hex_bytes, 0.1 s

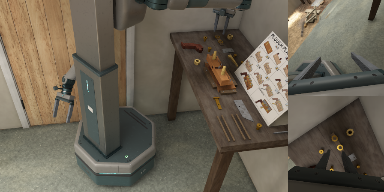R 517 956 1684, -1 100 0, 87 0 -50, 48. L -498 1454 1354, -18 77 -61, -79 26 56, 128. Base. Camera 1845, 2 67 74, 100 -3 0

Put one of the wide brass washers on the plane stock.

8957C684D80A809844A05800800800800800800000800800800
